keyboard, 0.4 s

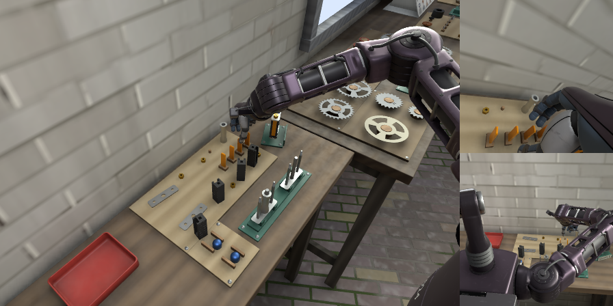R 27 540 621, -15 99 -5, -28 1 96, 33, tips 13 16 105, 20 62 105, 5 62 105, -8 33 55, -18 33 50. Base. Camera 1536, 0 70 71, 100 -1 0

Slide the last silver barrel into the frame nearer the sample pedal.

> a33 f21 w86 e19 j1
